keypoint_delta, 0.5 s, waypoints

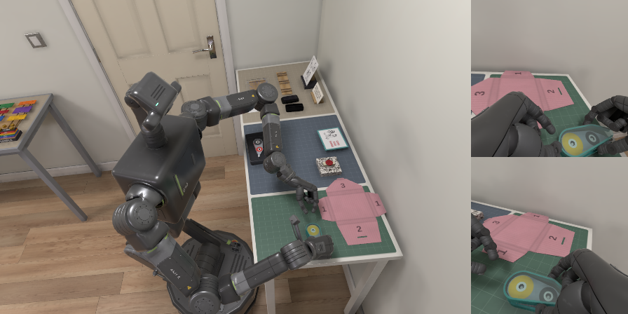R 181 1022 508, -3 86 52, 100 -2 8, 21, tips 15 25 125, 15 77 126, 6 45 63, -10 43 56, -22 42 51. L 173 989 615, 7 68 -73, -100 0 -9, 4, tips 15 -32 124, 16 -59 125, 7 -43 74, -10 -40 66, -22 -40 59. Base. Camera 1056, -8 73 68, 99 11 0

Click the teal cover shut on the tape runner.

R501522482514480530485480527t501520494i502480496m500500500r500500500l500500500 L507496430502524524493524523t499498501i500499500m499500501r500500501l501501501 B500500500
